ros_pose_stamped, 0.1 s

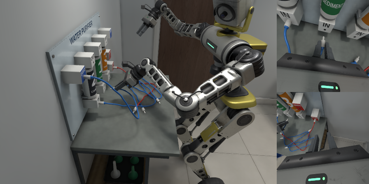R 430 -351 267, 65 16 -74, 24 -97 0, 28. L 582 13 90, 75 -12 -65, -16 -99 0, 13. Base. Camera 556 849 616, -9 -83 -55, -100 10 1
right_pose: {position: {x: 0.4299, y: -0.3510, z: 0.2672}, orientation: {x: -0.927, y: -0.111, z: -0.357, w: 0.044}}
right_gripper: {position: 0.0283}
left_pose: {position: {x: 0.5823, y: 0.0133, z: 0.0898}, orientation: {x: 0.907, y: -0.074, z: 0.414, w: 0.033}}
left_gripper: {position: 0.0127}
base: {forward: 0.0000, left: 0.0000, turn_left: 0.000}

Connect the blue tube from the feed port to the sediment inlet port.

left_pose: {position: {x: 0.5914, y: 0.0121, z: 0.0887}, orientation: {x: 0.905, y: -0.074, z: 0.418, w: 0.034}}
left_gripper: {position: 0.0000}
base: {forward: 0.0001, left: 0.0000, turn_left: 0.000}
